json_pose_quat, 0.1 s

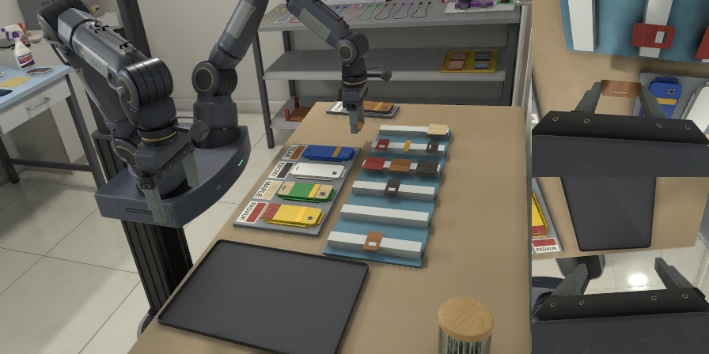R 340 -466 228, 0 0 -100, 1 -100 0, 110. L 498 206 64, 0 0 -100, 1 -100 0, 61. Base. Camera 866 -1118 712, -40 77 -50, 91 38 -14
{"right": {"position": [0.340, -0.466, 0.228], "rotation": [0.000, 1.000, 0.004, 0.001], "gripper": 0.110}, "left": {"position": [0.498, 0.206, 0.064], "rotation": [0.002, -1.000, -0.005, -0.002], "gripper": 0.061}, "base": [0.000, 0.000, 0.000]}

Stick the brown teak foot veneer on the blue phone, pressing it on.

{"left": {"position": [0.452, 0.168, 0.064], "rotation": [0.000, -1.000, -0.005, 0.001], "gripper": 0.056}}
